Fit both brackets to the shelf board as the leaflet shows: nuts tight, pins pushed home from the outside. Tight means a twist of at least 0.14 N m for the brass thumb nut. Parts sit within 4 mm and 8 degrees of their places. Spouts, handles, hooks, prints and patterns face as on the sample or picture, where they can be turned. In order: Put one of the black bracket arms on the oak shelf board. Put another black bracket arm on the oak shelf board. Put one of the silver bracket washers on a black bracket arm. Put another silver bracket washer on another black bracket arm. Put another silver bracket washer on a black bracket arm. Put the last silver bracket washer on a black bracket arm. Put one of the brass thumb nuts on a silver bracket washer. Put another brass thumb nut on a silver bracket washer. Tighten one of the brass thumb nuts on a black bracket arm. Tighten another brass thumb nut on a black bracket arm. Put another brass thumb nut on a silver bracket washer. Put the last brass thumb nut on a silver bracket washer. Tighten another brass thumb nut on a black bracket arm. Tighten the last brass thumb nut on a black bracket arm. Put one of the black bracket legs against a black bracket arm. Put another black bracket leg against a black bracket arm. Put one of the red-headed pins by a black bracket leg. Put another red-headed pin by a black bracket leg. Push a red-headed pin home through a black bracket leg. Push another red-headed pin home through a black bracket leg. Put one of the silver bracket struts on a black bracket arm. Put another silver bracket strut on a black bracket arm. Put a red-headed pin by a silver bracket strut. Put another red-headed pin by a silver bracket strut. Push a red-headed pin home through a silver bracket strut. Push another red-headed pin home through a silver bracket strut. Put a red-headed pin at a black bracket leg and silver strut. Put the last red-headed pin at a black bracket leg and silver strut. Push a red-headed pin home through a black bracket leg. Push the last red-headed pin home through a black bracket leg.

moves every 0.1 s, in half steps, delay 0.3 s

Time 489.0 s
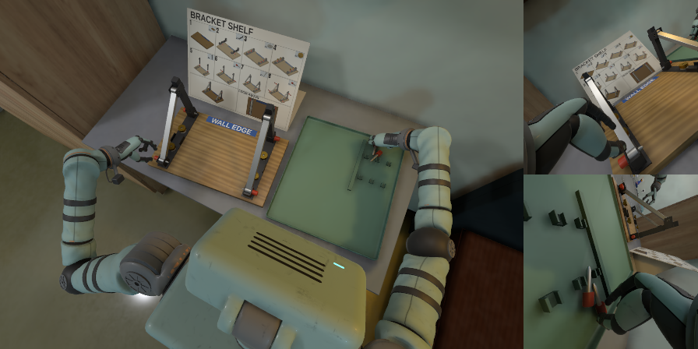C567 R586698362510590542403500523007t513525604i513554605m506536561e587657270 L402677346532594513463525411013t513478604i513443606m506463562e371674255

R501480496i500501500
R501482496
hold
hold
hold
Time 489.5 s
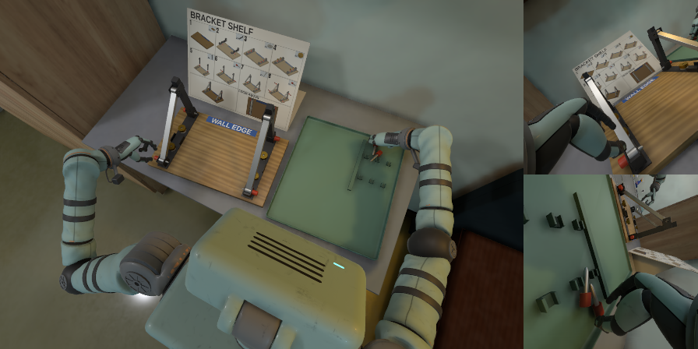C567 R586696361510590542403500523014t512520605i512558606m506536562e588657270 L402677346532594513463525411013t513478604i513443606m506463562e371674255

hold
R500482498500510498500i500501500
R500468498500520498500
R503468496502520500500
R501476496502514500500
R500486498500508500500
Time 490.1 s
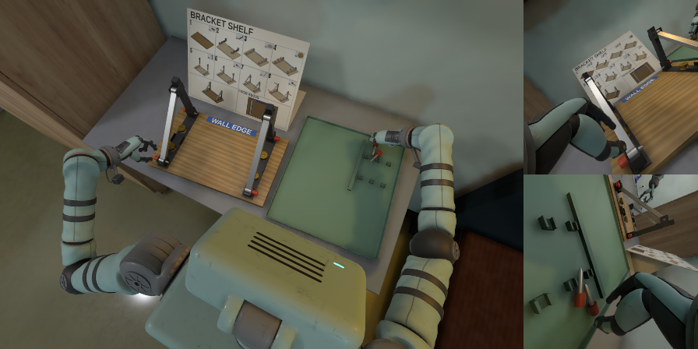C567 R586694362513590541404501528015t512520605i513558605m506536562e589657269 L402677346532594513463525411013t513478604i513443606m506463562e371674255

R500494498500504502500
hold
hold
hold
R501496496
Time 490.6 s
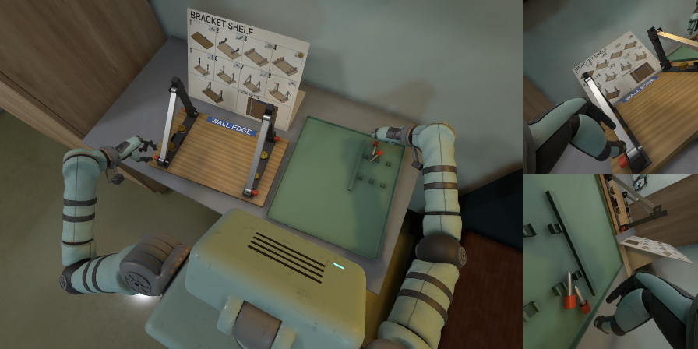C567 R586690362516590540407500538015t512520605i513559605m506536562e592657266 L402677346532594513463525411013t513478604i513443606m506463562e371674255

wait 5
R503496496
hold
hold
hold
R500518498502500498500
R500540498
R500542498
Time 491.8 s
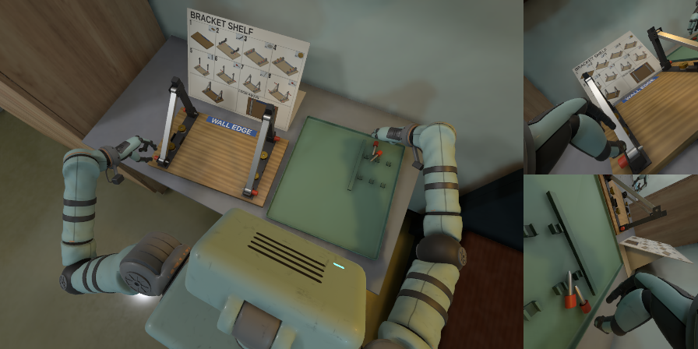C567 R586690361516590540407500538015t512520605i513559605m506536562e592657266 L402677346532594513463525411013t513478604i513443606m506463562e371674255

R500532498
R501520496
R499508496
hold
R500498498
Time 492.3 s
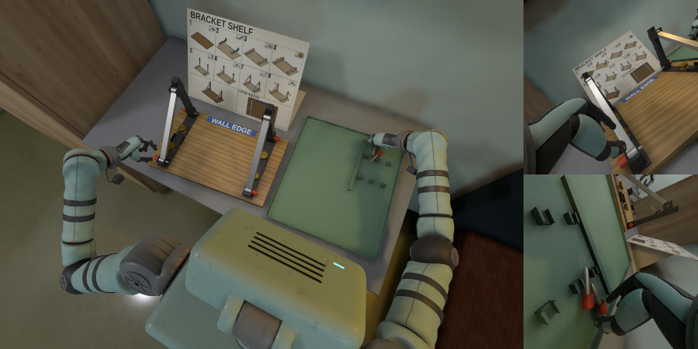C567 R586699362517590541407500538015t512520605i513559605m506536562e590661266 L402677346532594513463525411013t513478604i513443606m506463562e371674255

Rt500504500i500497500
Rt500506500i500495500
Ri500495500
Rt500506500i500494500
Rt500505500i500494500
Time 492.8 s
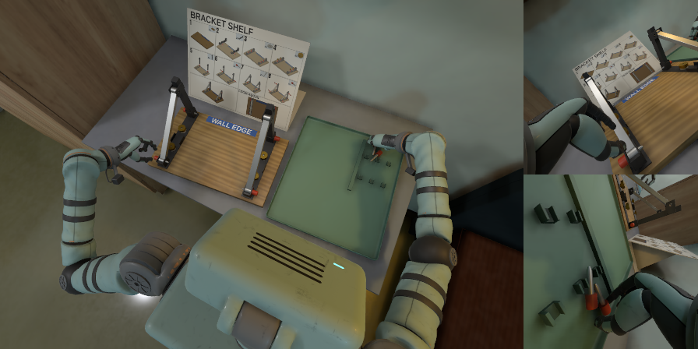C567 R586700362517590541407500537013t512522605i513558605m506536562e590661266 L402677346532594513463525411013t513478604i513443606m506463562e371674255

Rt500505500i500494500
Rt501503499i501496499
R501498496t501508497i501492497m500500499
Rt501512495i502488495m500500497
Rt501508497i501493497
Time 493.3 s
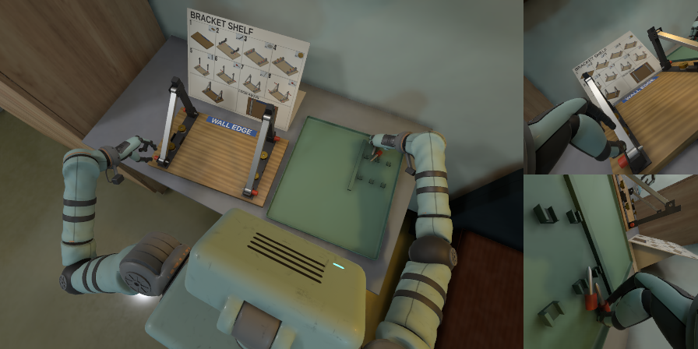C567 R586700362517590541407500537004t512527605i513552606m506536562e590661266 L402677346532594513463525411013t513478604i513443606m506463562e371674255

Rt501506498i501494498m500500497
Rm500500497
hold
Rm500500497
hold
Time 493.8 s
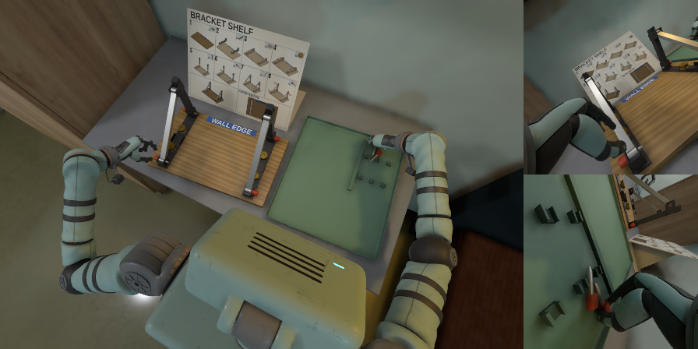C567 R586700362517590541407500538004t513528604i513551605m506537559e590662266 L402677346532594513463525411013t513478604i513443606m506463562e371674255

R501492496
R499470496
R491450493500498500500
R464456472500488500500
R435476451500478500500
R418488441500474500500t500508498i501493498m500501499e522522465
R412494438500472500500t500509498i501492498
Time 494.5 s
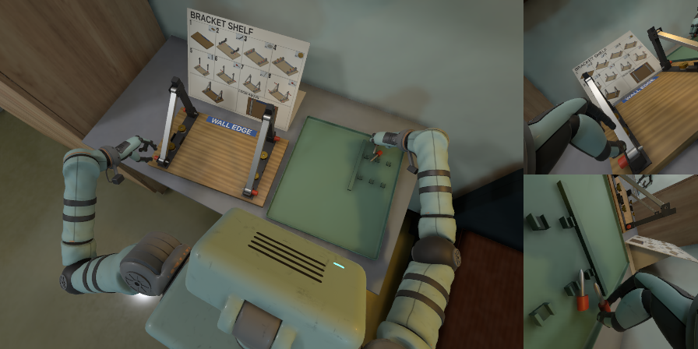C567 R585695361517590541407500537004t513528604i513551605m506537555e591660265 L402677346532594513463525411013t513478604i513443606m506463562e371674255

R410498438500472500500t501510497i502490497m500501498
R410498438500472502500t502511496i502489496
R410496438498472502500t502512496i502487496
R410496438498470502500t502513496
R410498438498470502500
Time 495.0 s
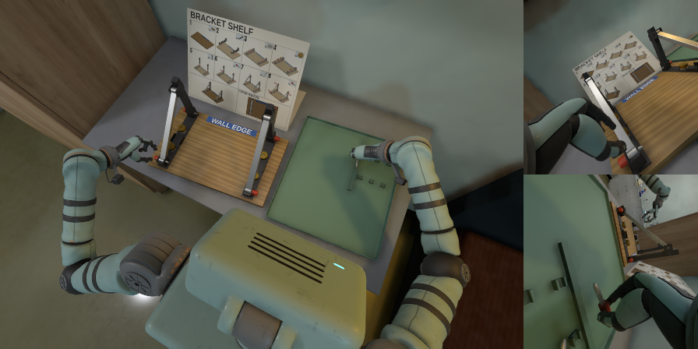C567 R564691347508589544401502515004t512528604i513552605m506538554e596666257 L402677346532594513463525411013t513478604i513443606m506463562e371674255

R410498438500472500500i502487495
R410496440500472500500
R410496440498470502500
R414496440498472502500
R421496445500474502500
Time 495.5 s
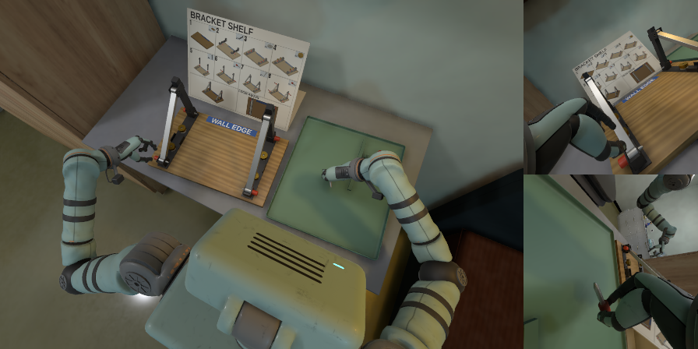C567 R539691330497589545401502489003t513528604i513551605m506538553e596669254 L402677346532594513463525411013t513478604i513443606m506463562e371674255

R440498458500480502500
R460498472500486500500
R478496483t501511497i502490497m500500499
R491496491t501507498i501494498
R497498495498498502500t501506498i501495498m499500500
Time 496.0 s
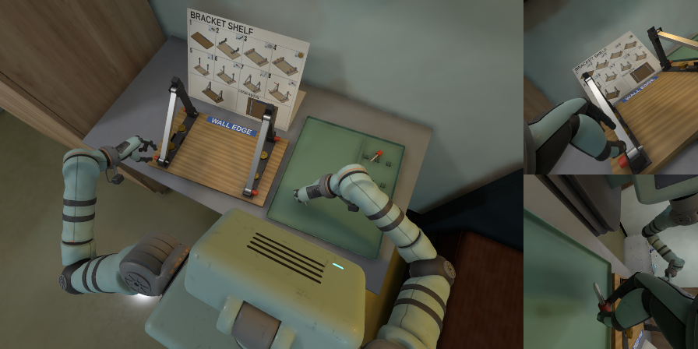C567 R518691316486590542406502466003t513528604i513551605m506538553e592671257 L402677346532594513463525411013t513478604i513443606m506463562e370674255

Rm500500501
Rm500500502
hold
hold
R502518498502500500500e491520491
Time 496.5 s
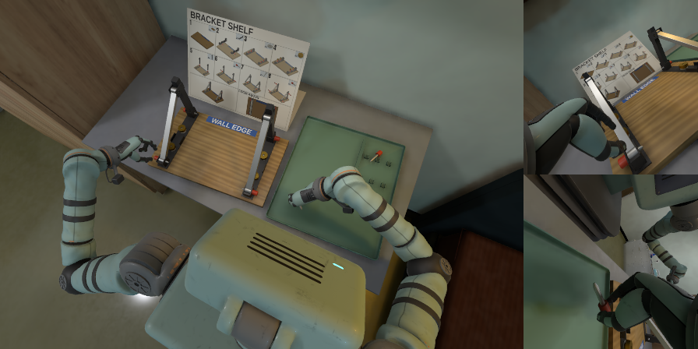C567 R514691314485590541407501463004t513528604i513552605m505538553e591671258 L402677346532594513463525411013t513478604i513443606m506463562e370674255

R502538498e488532484
R501536496e490526486
R503524496500500498500e493516491
R502512498e497508495
R500504498
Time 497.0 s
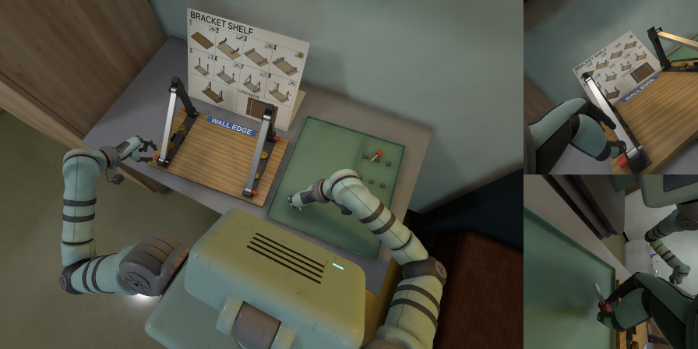C567 R515696314484590541407501463004t513528604i513552605m506538554e590675256 L402677346532594513463525411013t513478604i513443606m506463562e371674255

R500500498
hold
hold
Rt500504499i500495499
Rt500501500i500498500
Rt500499500i500501500
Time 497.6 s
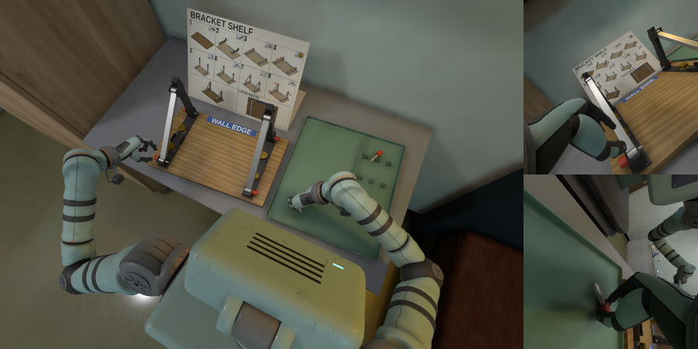C567 R515699314485590541407502463004t513528604i513552605m506538554e589677255 L402677346532594513463525411013t513478604i513443606m506463562e371674255

Rt500499500i500501500
Rt500498500i500502500
Rt500498500i500502500
Rt500494500i500505500m500500501
Rt500494500m500499504
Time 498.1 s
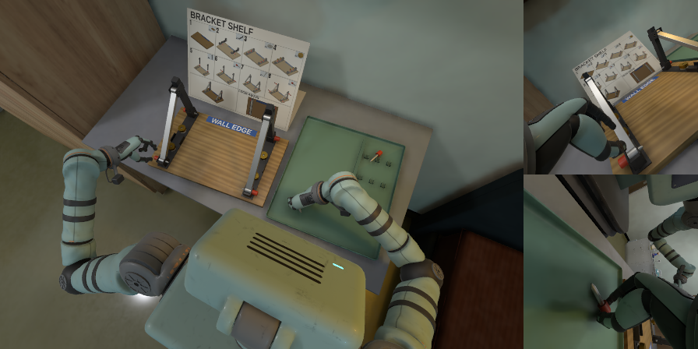C567 R515699314485590541407502463007t513526604i513553605m506538554e589677255 L402677346532594513463525411013t513478604i513443606m506463562e371674255

Rm500500504
Ri500502500m500500505
R501496496m500500504
R501490492m500499504
R503480490
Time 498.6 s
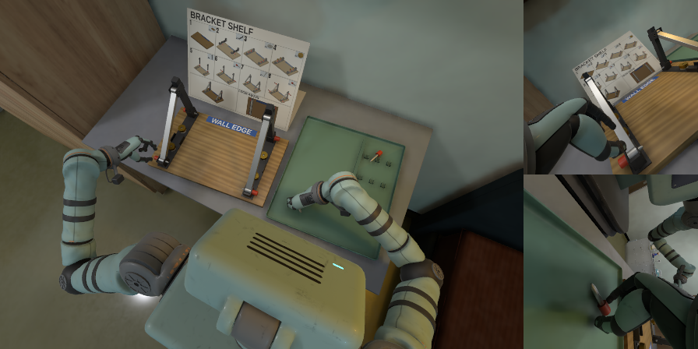C567 R515699314485590541407502463015t512520604i513558605m506537558e589677255 L402677346532594513463525411013t513478604i513443606m506463562e371674255

R503476490
R505474493
R504466501
R503462509
R503472509
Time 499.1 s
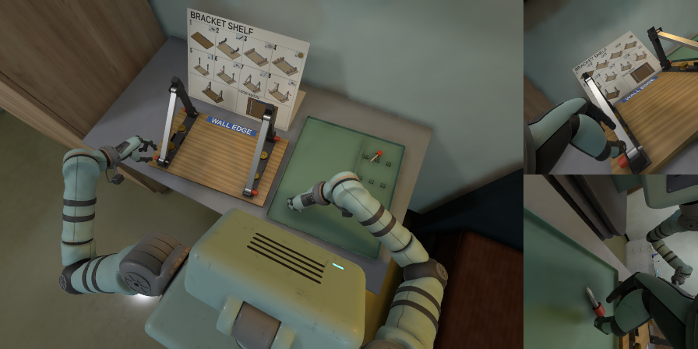C567 R515696312485590542407502463015t512520604i513559605m506536562e590676255 L402677346532594513463525411013t513478604i513443606m506463562e371674255

R503486505
R502492500
hold
hold
hold
